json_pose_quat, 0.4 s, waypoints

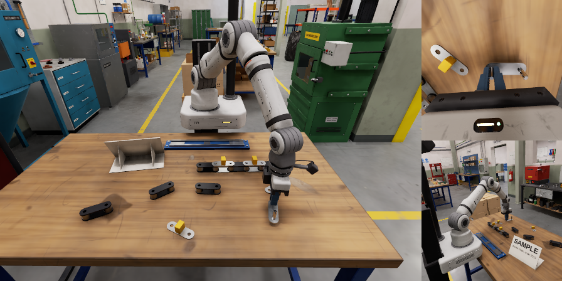R 654 234 34, 0 0 -100, 99 -13 0, 9. Base. Camera 1141 34 551, -86 0 -51, 0 100 -1
{"arm": {"position": [0.654, 0.234, 0.034], "rotation": [0.000, -0.753, -0.658, 0.003], "gripper": 0.009}, "base": [0.000, 0.000, 0.000]}

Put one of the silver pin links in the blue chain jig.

{"arm": {"position": [0.618, 0.216, 0.121], "rotation": [0.000, -0.829, -0.559, 0.001], "gripper": 0.000}}
